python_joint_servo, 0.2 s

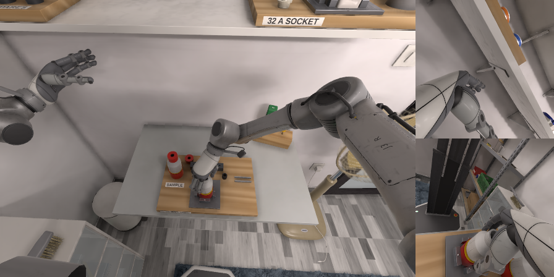R joints 80 19 -120 71 -28 45 64, 475 55 131, 1 1 -100, -78 62 0, 66, tips 12 10 134, 26 92 135, 7 92 135, -11 44 71. L joints -57 128 15 121 104 61 86, 584 396 540, 43 -90 10, -90 -43 -3, 104, tips 9 10 133, 25 -112 135, 7 -113 135, -11 -113 131. Torso joints 919. Camera 133 11 818, 63 7 -77, 11 -99 0
right.servo_j([1.397, 0.336, -2.103, 1.245, -0.482, 0.783, 1.112])
right.gripper.move(0.066)
right.move_thumb(0.012, 0.010, 0.134)
right.move_index(0.026, 0.092, 0.135)
right.move_middle(0.007, 0.092, 0.135)
right.move_ring(-0.011, 0.044, 0.071)
left.servo_j([-0.995, 2.236, 0.265, 2.115, 1.820, 1.062, 1.505])
left.gripper.move(0.104)
left.move_thumb(0.009, 0.010, 0.133)
left.move_index(0.025, -0.112, 0.135)
left.move_middle(0.007, -0.113, 0.135)
left.move_ring(-0.011, -0.113, 0.131)
torso.move(0.919)

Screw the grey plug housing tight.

right.servo_j([1.434, 0.173, -2.136, 1.026, -0.572, 1.147, 0.773])
right.move_thumb(0.012, 0.009, 0.134)
right.move_middle(0.007, 0.091, 0.135)
left.servo_j([-0.993, 2.235, 0.265, 2.118, 1.819, 1.061, 1.503])
